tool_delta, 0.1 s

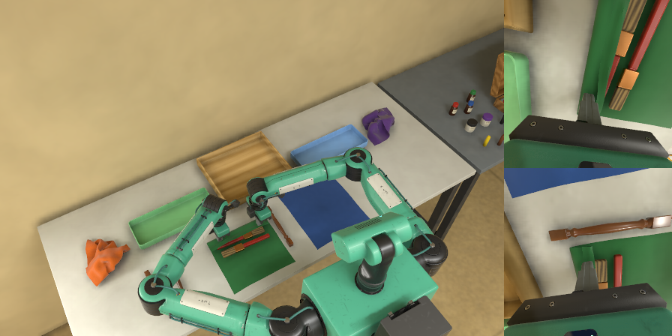R -7 1538 1010, 1 100 1, 50 0 -86, 0. L -161 1537 939, 0 100 0, 50 0 -86, 0. Base. Camera 1566, -2 77 64, 100 2 0

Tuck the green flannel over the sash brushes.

R500500502 L500500500500500500501 B500500500
